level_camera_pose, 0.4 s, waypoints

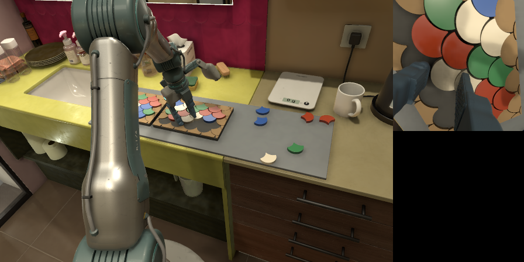R -95 636 800, 17 98 10, 83 -20 52, 40. Base. Camera 1500, -8 67 74, 99 12 0
R476659450517598510583480552040 B500500500

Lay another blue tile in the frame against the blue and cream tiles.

R477656450517598510582480553050
